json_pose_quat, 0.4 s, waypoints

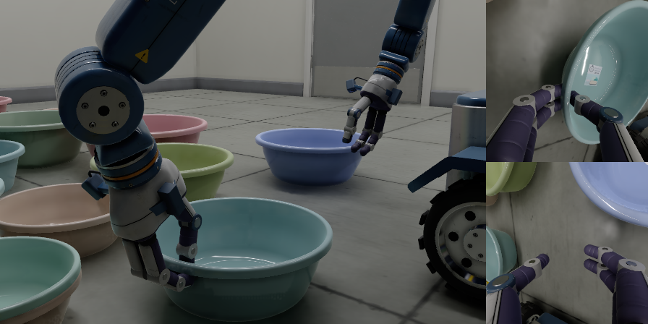R 521 -26 141, 19 46 -87, 2 -89 -46, 50, tips 0 -35 145, 12 33 146, -12 33 146. L 452 534 83, 7 -45 -89, 12 -88 45, 0, tips 0 8 145, 12 -7 146, -12 -7 146. Camera 70 878 330, 63 -75 -23, -77 -64 0
{"right": {"position": [0.521, -0.026, 0.141], "rotation": [0.238, -0.966, 0.015, -0.096], "gripper": 0.050, "thumb": [0.000, -0.035, 0.145], "index": [0.012, 0.033, 0.146], "middle": [-0.012, 0.033, 0.146]}, "left": {"position": [0.452, 0.534, 0.083], "rotation": [0.232, 0.970, 0.069, 0.018], "gripper": 0.000, "thumb": [0.000, 0.008, 0.145], "index": [0.012, -0.007, 0.146], "middle": [-0.012, -0.007, 0.146]}}

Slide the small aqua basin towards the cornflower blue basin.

{"left": {"position": [0.486, 0.378, 0.080], "rotation": [0.232, 0.972, 0.038, 0.009], "thumb": [0.000, -0.003, 0.140], "index": [0.012, 0.002, 0.143], "middle": [-0.012, 0.002, 0.143]}}
